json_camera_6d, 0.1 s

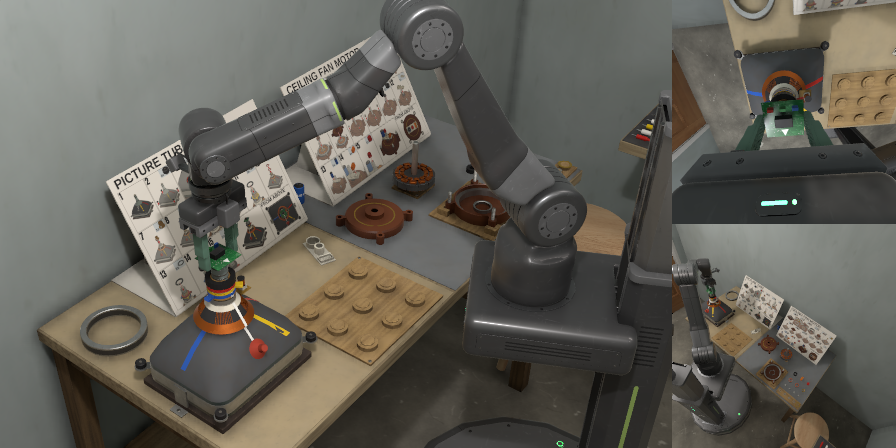R -199 50 1532, 2 82 57, 61 -46 64, 55. Base. Camera 1198, 0 -81 -58
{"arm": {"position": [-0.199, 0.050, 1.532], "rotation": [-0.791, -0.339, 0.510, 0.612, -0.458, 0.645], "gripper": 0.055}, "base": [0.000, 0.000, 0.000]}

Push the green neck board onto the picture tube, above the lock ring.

{"arm": {"position": [-0.198, 0.058, 1.537], "rotation": [-0.791, -0.340, 0.509, 0.612, -0.458, 0.645], "gripper": 0.046}, "base": [0.000, 0.000, 0.000]}
